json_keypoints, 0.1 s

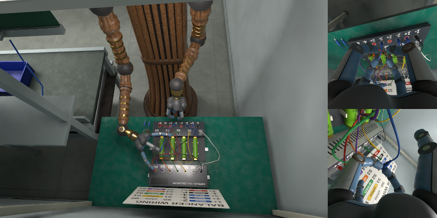R 684 18 196, 42 88 -21, 19 14 97, 4, tips 0 -11 162, 115 0 177, 0 12 161, -116 0 177. L 420 107 157, 30 -4 -95, -52 83 -19, 41, tips 0 30 179, 30 0 179, 0 -30 178, -31 0 179. Base. Camera 931 175 1466, -39 -11 -92, -4 99 -10
{"right": {"points": [633.1, -87.9, 220.9, 681.3, 16.3, 183.9, 685.7, 19.7, 207.2], "thumb": [0.0, -11.4, 161.7], "index": [115.4, -0.3, 177.1], "middle": [-0.4, 12.2, 161.2], "ring": [-115.7, -0.1, 176.6]}, "left": {"points": [384.1, 111.9, 271.7, 404.2, 132.5, 151.3, 435.5, 81.9, 163.1], "thumb": [0.0, 29.9, 178.5], "index": [30.2, -0.1, 178.7], "middle": [-0.2, -30.4, 178.5], "ring": [-30.5, 0.1, 178.5]}, "base": [0.0, 0.0, 0.000]}

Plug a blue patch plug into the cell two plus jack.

{"right": {"points": [637.7, -75.9, 219.6, 673.9, 31.9, 179.8, 679.9, 34.9, 198.7], "thumb": [0.0, 0.4, 151.9], "index": [115.5, -0.3, 177.0], "middle": [0.3, -3.9, 149.1], "ring": [-115.8, -0.1, 176.5]}, "left": {"points": [385.7, 119.5, 290.0, 418.7, 135.1, 173.0, 438.3, 90.8, 183.1], "thumb": [0.0, 26.9, 178.5], "index": [27.2, -0.1, 178.7], "middle": [-0.2, -27.4, 178.5], "ring": [-27.5, 0.0, 178.5]}}
